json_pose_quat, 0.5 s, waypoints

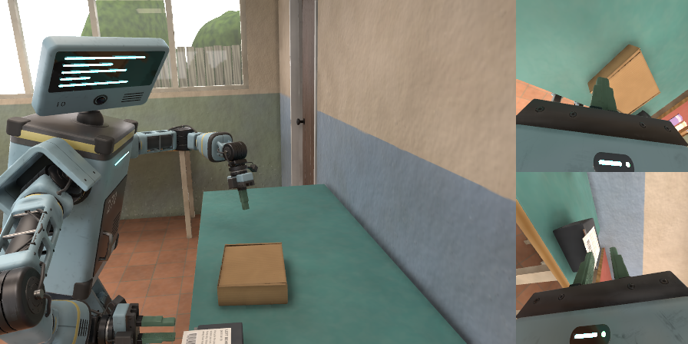R 283 -358 106, 100 0 -8, 8 0 100, 29. L 498 218 179, 13 -26 -96, 49 -83 29, 0. Base. Camera 433 -1147 693, 8 96 -27, 99 -9 -3
{"right": {"position": [0.283, -0.358, 0.106], "rotation": [0.479, 0.520, 0.522, 0.478], "gripper": 0.029}, "left": {"position": [0.498, 0.218, 0.179], "rotation": [0.143, 0.955, 0.259, 0.031], "gripper": 0.000}, "base": [0.000, 0.000, 0.000]}

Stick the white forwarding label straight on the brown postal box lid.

{"right": {"position": [0.284, -0.368, 0.078], "rotation": [0.502, 0.501, 0.499, 0.498]}, "left": {"position": [0.498, 0.219, 0.179]}}
